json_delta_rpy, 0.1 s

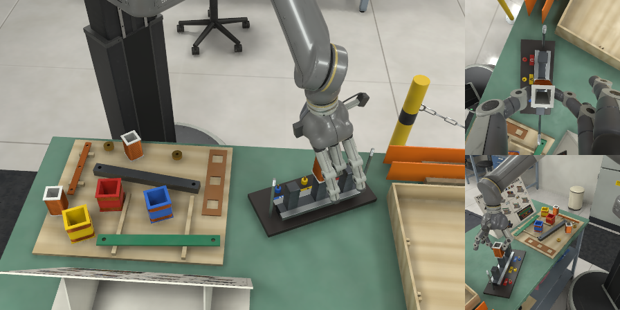R 737 -64 982, 9 19 -98, 91 -42 0, 33, tips 0 -29 175, 30 96 176, 0 27 177, -30 94 176. Base. Camera 1080 -723 1795, -46 48 -75, 72 70 1

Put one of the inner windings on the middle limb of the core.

{"arm": {"position": {"x": -0.4, "y": 1.2, "z": -3.3}, "rotation": {"roll": -0.1, "pitch": -0.5, "yaw": 0.0}, "grip": 0.12}}
